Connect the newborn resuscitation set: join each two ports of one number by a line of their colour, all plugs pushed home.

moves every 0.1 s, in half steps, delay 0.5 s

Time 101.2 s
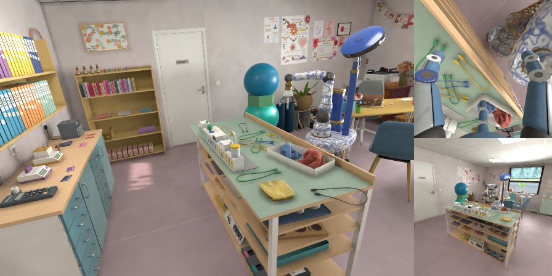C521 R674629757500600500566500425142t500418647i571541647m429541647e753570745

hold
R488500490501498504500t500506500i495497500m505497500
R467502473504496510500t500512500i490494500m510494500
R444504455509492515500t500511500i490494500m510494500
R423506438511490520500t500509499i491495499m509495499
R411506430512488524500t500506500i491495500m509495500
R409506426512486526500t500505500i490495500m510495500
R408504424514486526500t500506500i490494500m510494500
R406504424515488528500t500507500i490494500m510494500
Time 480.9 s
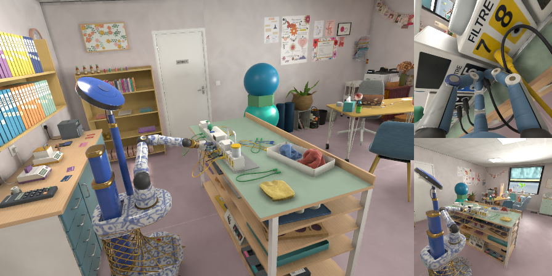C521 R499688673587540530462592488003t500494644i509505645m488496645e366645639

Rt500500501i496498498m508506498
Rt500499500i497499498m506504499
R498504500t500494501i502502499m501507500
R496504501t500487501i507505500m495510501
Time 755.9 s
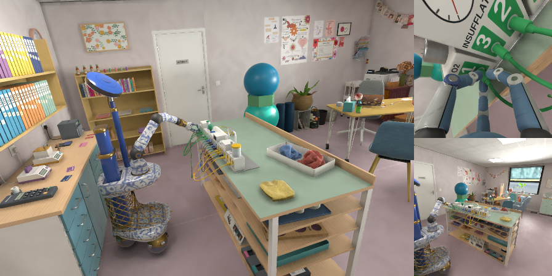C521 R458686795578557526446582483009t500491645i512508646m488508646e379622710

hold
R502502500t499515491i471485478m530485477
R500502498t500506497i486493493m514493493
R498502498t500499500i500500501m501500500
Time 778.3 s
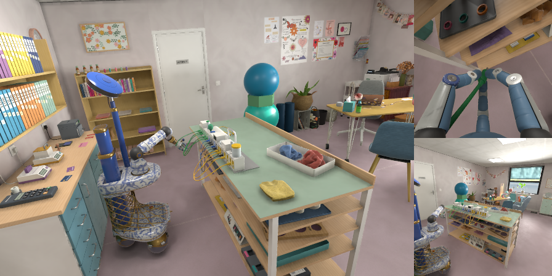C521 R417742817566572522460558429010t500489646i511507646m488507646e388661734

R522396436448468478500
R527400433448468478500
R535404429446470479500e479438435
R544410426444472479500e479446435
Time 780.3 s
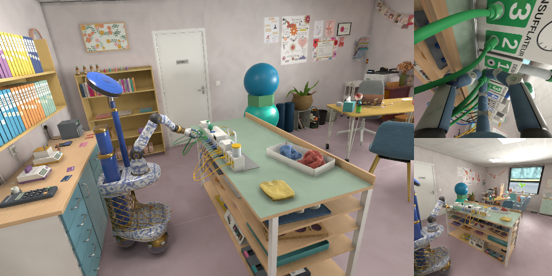C521 R462687758592540502538416462010t500489646i511507646m487507646e381617693

hold
hold
hold
hold
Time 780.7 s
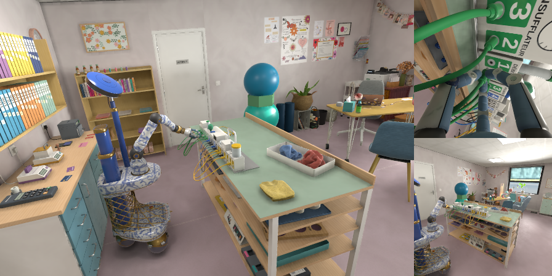C521 R462687758592540502538416462010t500489646i511507646m488507646e381617693

hold
hold
hold
hold
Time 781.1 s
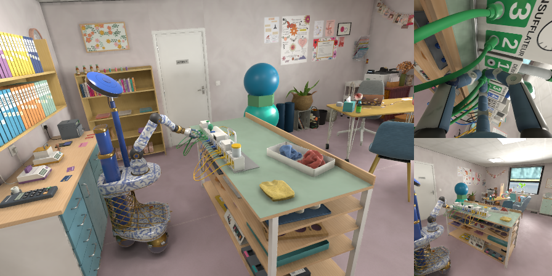C521 R462687758592540502538416461010t500489646i511507646m488507646e381617693

R511502502502494489500
R519504505505488483500
R517504507508490489500
R513500504510496498500
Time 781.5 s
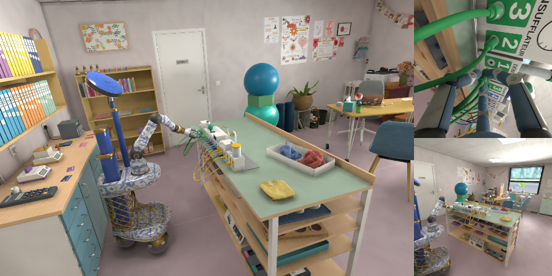C521 R462687758592540502538416461010t500489646i511507646m488507646e381617693

R511498502511500504500
R511496502515500504500
R511498502517500503500
R509498503519500507500
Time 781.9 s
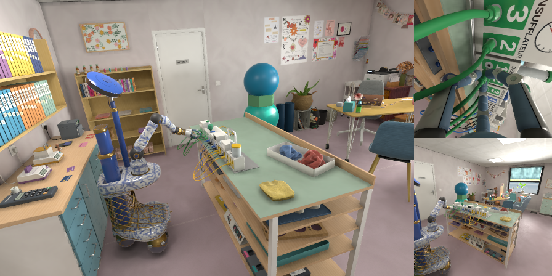C521 R464687758594534507534414461010t500489646i511507646m488507646e382618693

R510498500530500511500
R512496500541500514500
R514498500538500512500e511502468
R512498500528498508500
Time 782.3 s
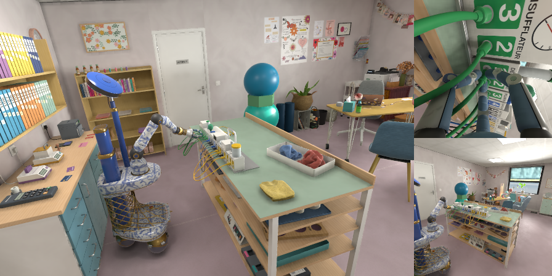C521 R467687759593534512535419453010t500489646i511507646m488507646e384618692

R511500502493498497500
R509502505459500484500
R509504507444502479500
R511504506442502479500
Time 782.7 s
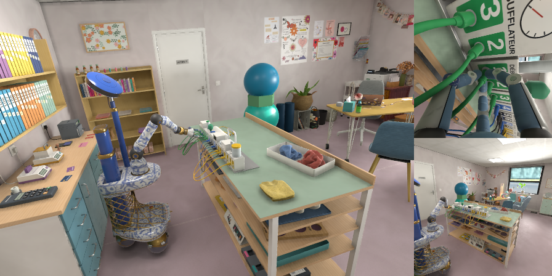C521 R468686760591537519540433437010t500489646i511506646m488507646e384617687

R511502504449500484500
R511502504465500487500t500522486i475484479
R512500502504500499500m530485478
R512498500538500512500t500523486e507496470
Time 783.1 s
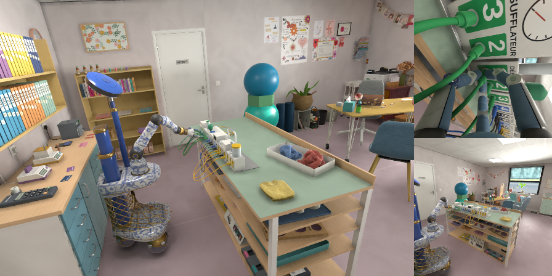C521 R468687760592535517538426444009t500489646i510507645m487506646e385618688

R512498498556500517500i474483479m531484477e507494456
R512498498558500517500e507494454
R512498498547500515500
R510500500530500509500
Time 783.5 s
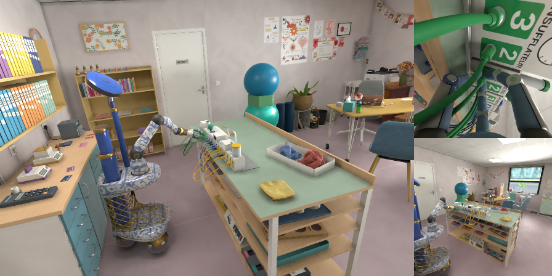C521 R469687761595529507530410468009t500489645i509507645m486506646e385621696

R511500502496500499500
R511502504468500489500
R509502505465502487500
R509502503476502492500
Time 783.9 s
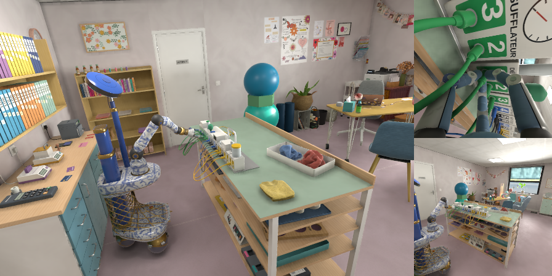C521 R470686760592535520539433437009t500489645i510507645m486506646e386619688

R511502502487500496500
hold
R510502500
hold
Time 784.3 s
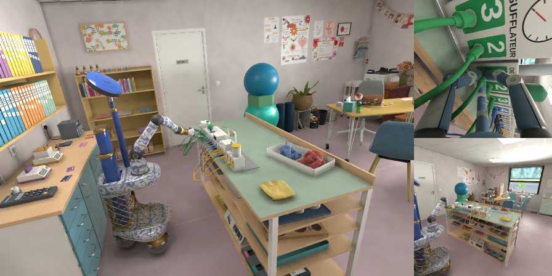C521 R470686761593534518537428442009t500489645i508508645m485505646e386619688

hold
R504502499t500520487i477483480m531486478
R500502498t500510494i488489490m521492488
R499502496t500495500i503498499m505501497
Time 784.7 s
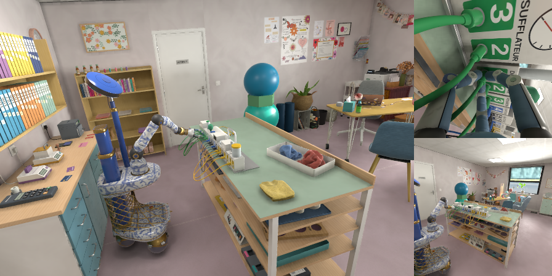C521 R470687761593533515536423448010t500490645i508509645m484505646e385619691

R499502496500502500500t500488502i511503502m496506500
R495500497t500488502i512503502m495507500
R490498500i511503501m494507501
R481494497t500498500i504502500
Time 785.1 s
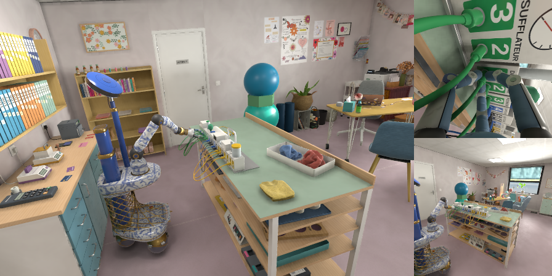C521 R469687761593533515535422448010t500490645i508509645m484505646e385619691

R473490494m497503501
R458484493i498500500m499500500
R448482492m501498500
R446482493
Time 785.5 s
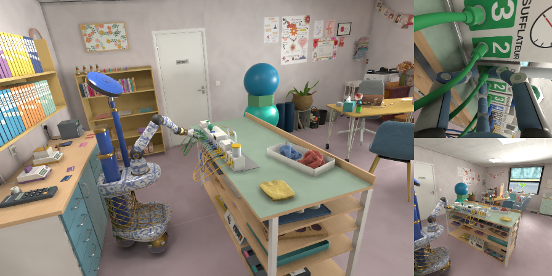C521 R469687760593533514535423447024t500479646i517510646m483509646e385619691

R452484494e470480491
R473490496
R491496497
R500500500
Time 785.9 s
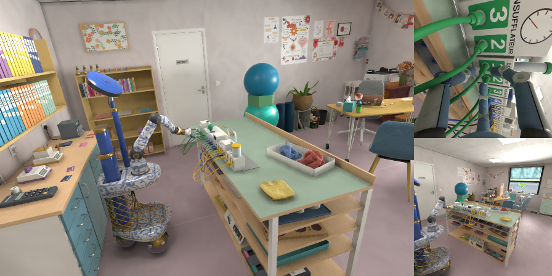C521 R461684759593532514535422448032t500477646i520512646m479513647e381616690

hold
hold
hold
R500498500
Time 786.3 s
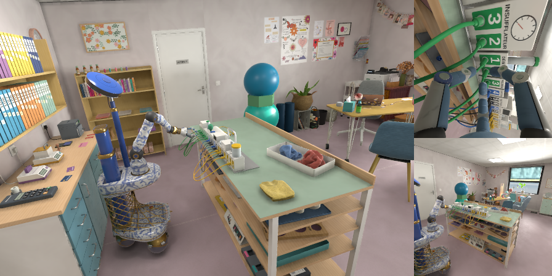C521 R453682758594532514535422448030t500477646i520512646m480511646e374612688

R500492500e500494500
R500484500e502484500
R500474500e502474502
R500466500e500464502
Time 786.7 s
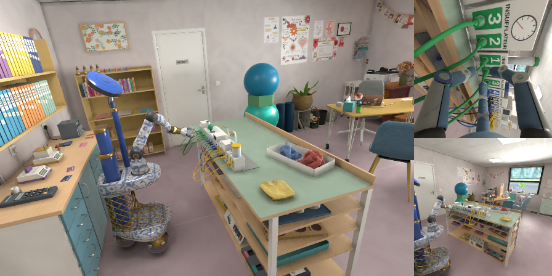C521 R453682758594532514535422448030t500477646i520512646m480511646e374611688

R500456500e498458500
R500450500e495454497
R500448500e493454497
R500454500e498458498
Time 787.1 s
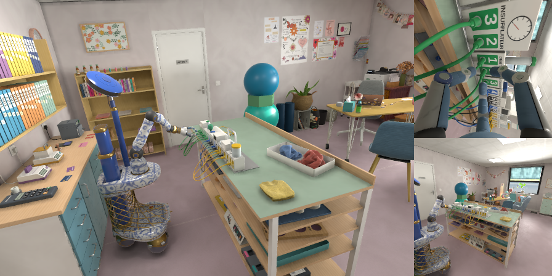C521 R453679758594532514535422448030t500477646i520512646m480511646e374610688

R500460500e500460500
R500460500e500460500
R498460500e500460500
R500458498e500460500
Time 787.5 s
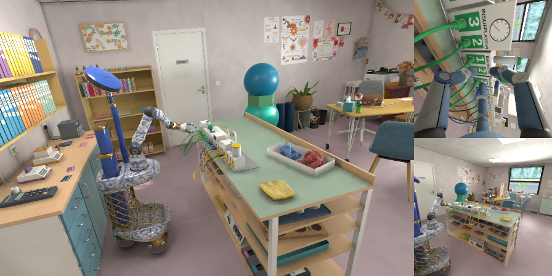C521 R453669758594533514535422448030t500477646i520512646m480511646e374601688

R500460500e502460500
R500460500e500460502
R500462500e500460502
R500460500e500460500
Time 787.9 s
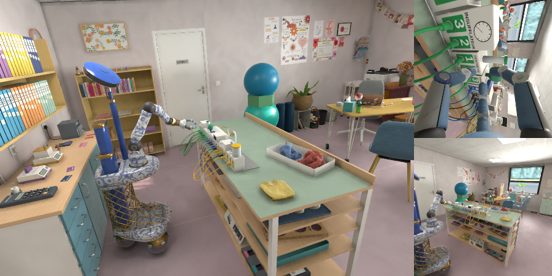C521 R453660758593533514535422448030t500477646i520512646m480511646e373592688

R500460500e502460500
R500456500e500458500
R500458500e500458500
R500460500e500460500
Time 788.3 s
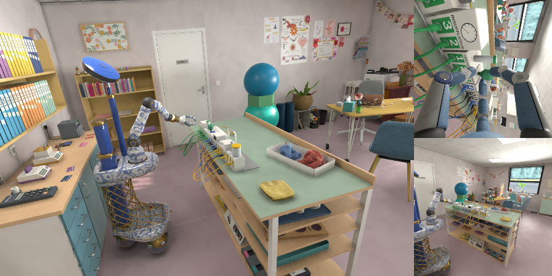C521 R453651758594532514535422448030t500477646i520512646m480511646e373583688

R500460500e500460500
R500458500e500460500
R500458498e500460500
R500460498e500460500
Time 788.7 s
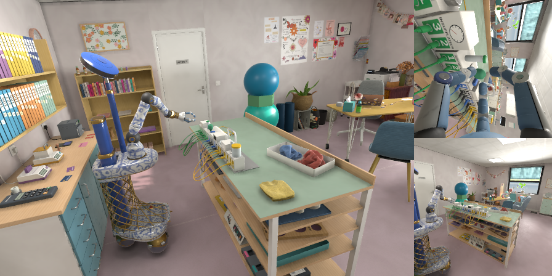C521 R453642758594532514535422448030t500477646i520512646m480511646e373574688

R500462500e502460502
R500468500e507462503
R500478500e509470503
R500488500e504484501
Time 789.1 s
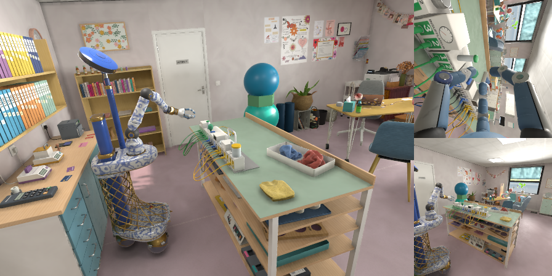C521 R453633758594532514535422448030t500477646i520512646m480511646e373565688

hold
hold
R513492492514510500500t500499500i501500500
R528486483528520499500
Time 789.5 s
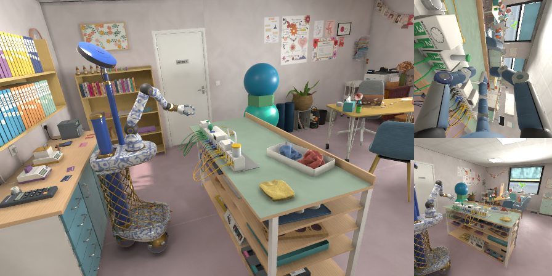C521 R453626758594532514535422448030t500477646i520512646m480511646e374556688

R539486477539528502500
R544486472547534502500
R547486468551538502500
R547488466551540500500
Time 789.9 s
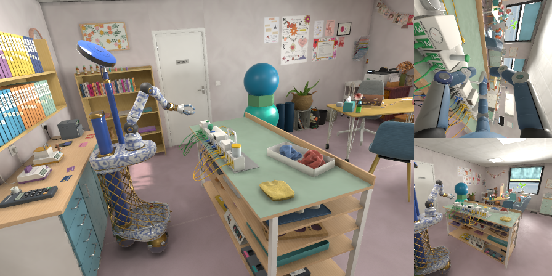C521 R453625758593533514535422448030t500477646i520512646m480511646e374554689

R544492462551540500500
R542492461550540498500
R540494459548540496500
R538496459548540496500e528520495
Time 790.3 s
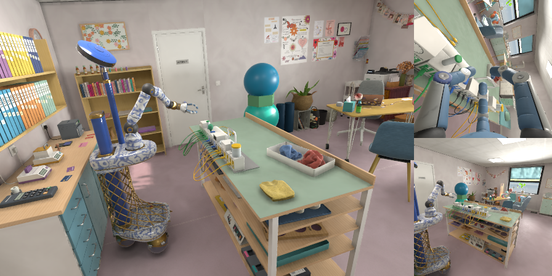C521 R462621752595531502520445419031t500476646i520512646m480511646e378556688

R536498458548540494500e527520493
R533502456547540492500
R531504456545542491500
R529504455545542491500
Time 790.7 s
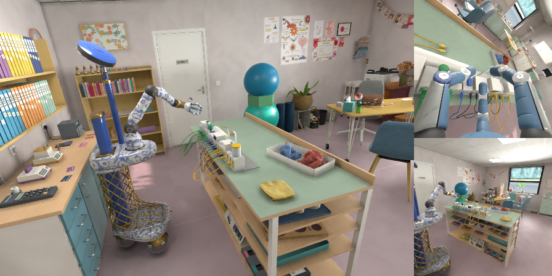C521 R472620743593533485491481402031t500476646i520512646m480511646e383560688

R525508453545542491500
R522508452543544489500
R521510454540544487500
R519512454540544487500
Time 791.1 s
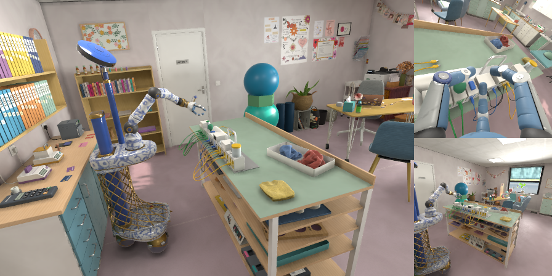C521 R479620734588537471465513407031t500476646i520512646m480511646e389564687

R517514453540546487500
R515514453538546486500
R511516454536546484500
R509516454536548484500
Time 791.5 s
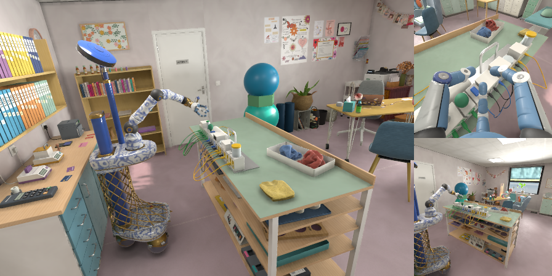C521 R485622724579544457440544433031t500476646i520512646m480511646e393568687

R507518454534548484500
R507520454532550485500e521528492
R503520455532550483500e521526492
R501522457530550483500e519524493
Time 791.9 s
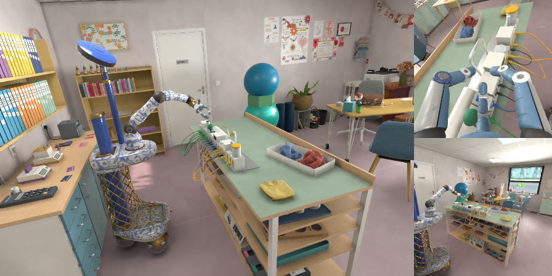C521 R488625712565552445429567480031t500476646i520512646m480511646e397572686

R497520460528550483500
R498522462526550484500
R499518468520542487500
R498512476513528492500
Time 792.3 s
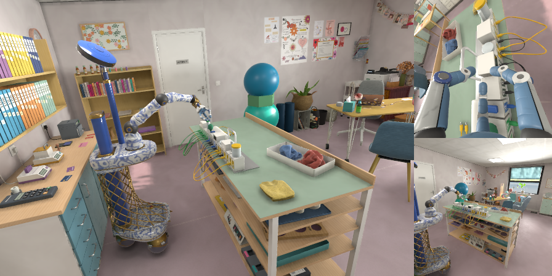C521 R489629703551559438436575519031t500476646i520512646m480511646e401577685

R498506488505514495500
hold
R500498500500500500500
hold
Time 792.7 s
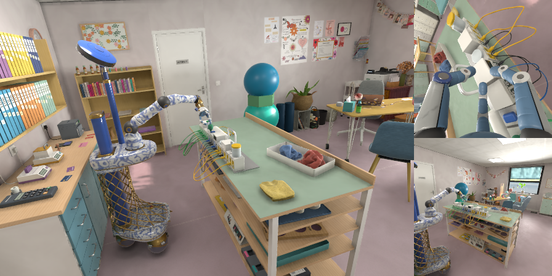C521 R489635693533569435464573558031t500476646i520512646m480511646e405582683

hold
hold
B501501500
B504504500
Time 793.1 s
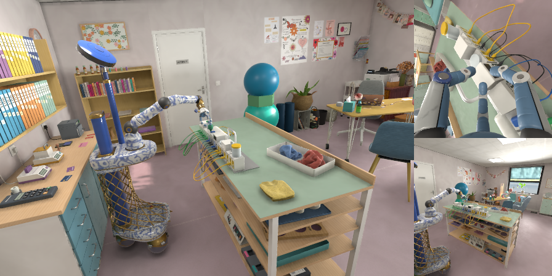C521 R488636691529570435472571564031t500476646i520512646m480511646e406584683

B509509500
B515514500
B519519500
B523523500
B527526500
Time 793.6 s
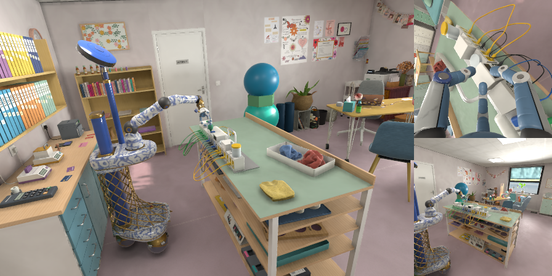C521 R488636690529570435472571564031t500476646i520512646m480511646e406584683

B531529500
B534533500
R500500502 B537536501
B539538501
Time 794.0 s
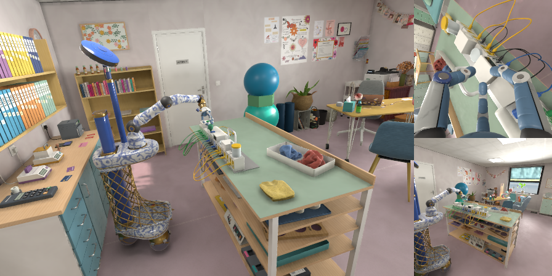C521 R493636697529570435472571564031t500476646i520512646m480511646e410584690

B541539500
B542540500
B542540500
B542540500
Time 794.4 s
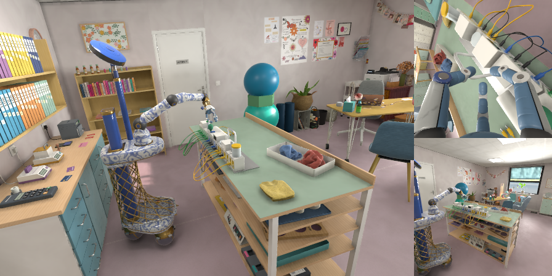C521 R501636711529570435472571564031t500476646i520512646m480511646e420584706

B541540500
B540539501
B538537501
B535535500
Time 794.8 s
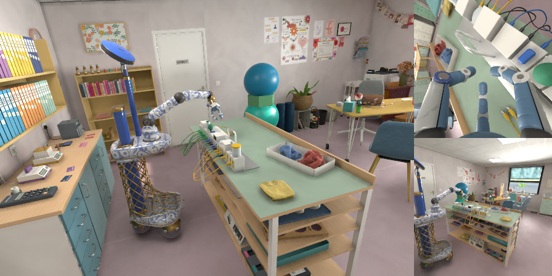C521 R513636732529570435472571564031t500476646i520512646m480511646e433584727

B532532500
B529528500
B526524500
B522521500
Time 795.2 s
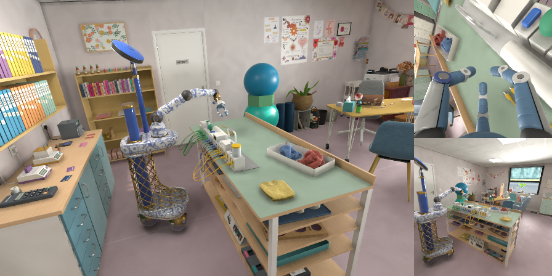C521 R528636757529570435472571564031t500476646i520512646m480511646e446584749

B517517500
B512512500
B507507500
hold
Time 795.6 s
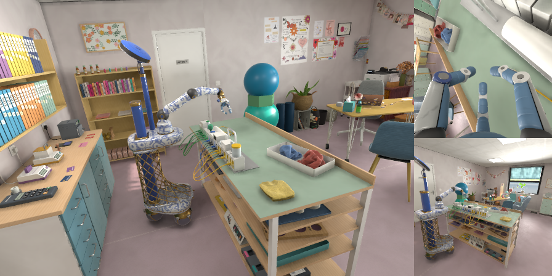C521 R538636774529570435472571564031t500476646i520512646m480511646e456584766

hold
R498502500
R499524504
R495550509
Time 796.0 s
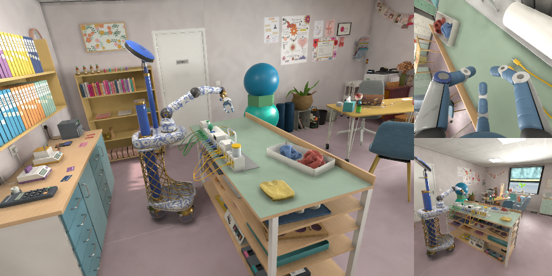C521 R544636784529570435472571564031t500476646i520512646m480511646e462584776

R494576513
R492598515500498500500
R492610515
R494612511
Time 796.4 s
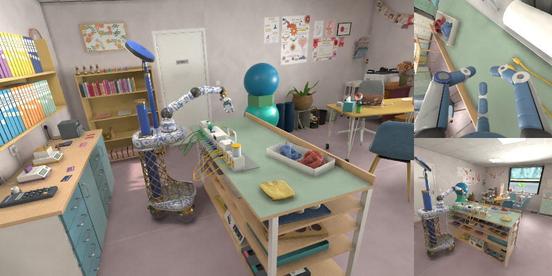C521 R544636784529570435472571564031t500476646i520512646m480511646e462584776

R495608507502498502500
R498600502
R501578496
R503552493
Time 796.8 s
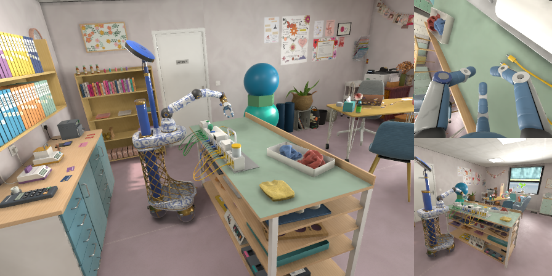C521 R543649786529570435472571564031t500476646i520512646m480511646e465589777

R503524493500498500500
hold
R500500500
hold
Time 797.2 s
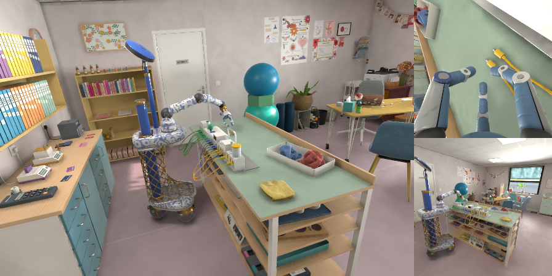C521 R542676789529571436470571564031t500476646i520512646m480511646e469600779

R500502498
R506512485
R512522474500502500500
R514526471
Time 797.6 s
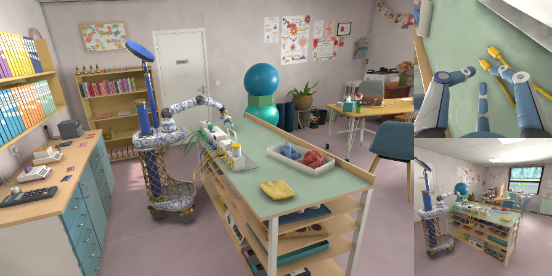C521 R543683788529571436470571564031t500476646i520512646m480511646e470604779

R512526474
R509522480
R506518487
R503516491
R501516494t500502500i498499500m502499500
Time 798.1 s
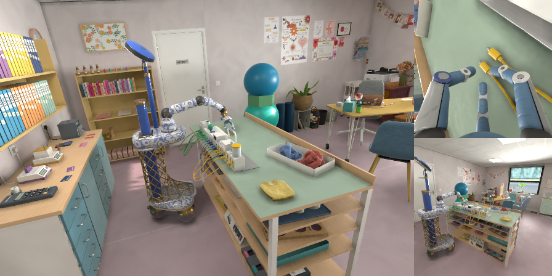C521 R544686785529571436470571564031t500476646i520512646m480511646e471605778

R501512496t500508500i493497500m507496500
R502508498i495499500m505497500
R502506500t500504499i495499499m505497498
R500504500t500506497i491496496m509495496
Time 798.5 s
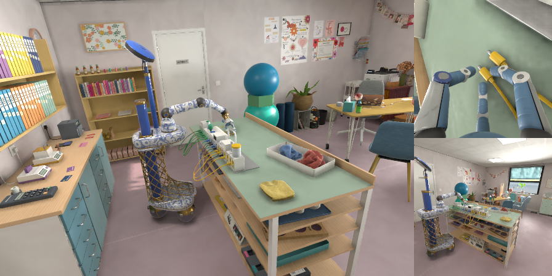C521 R546691780529571435470571564031t500476646i520512646m480511646e472609777

R500504498m509496496
R502504498
hold
R500504500
